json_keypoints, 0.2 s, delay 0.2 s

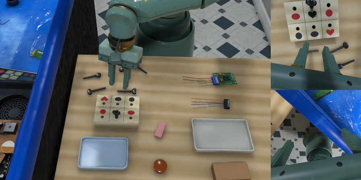R 520 -78 204, 0 0 -100, 0 -100 0, 110. L 682 212 73, 24 9 -97, 24 -97 -3, 32. Camera 1094 542 721, -51 -34 -79, -57 82 2
{"right": {"points": [519.7, -77.5, 323.9, 519.5, -12.6, 203.8, 519.6, -142.6, 204.0]}, "left": {"points": [653.1, 201.6, 189.2, 688.5, 187.3, 72.5, 675.8, 237.5, 74.0]}}

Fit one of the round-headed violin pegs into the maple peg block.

{"right": {"points": [519.7, -77.4, 323.9, 519.6, -12.5, 203.9, 519.6, -142.5, 204.0]}, "left": {"points": [645.2, 172.5, 169.4, 624.5, 142.0, 52.2, 614.8, 194.2, 52.3]}}
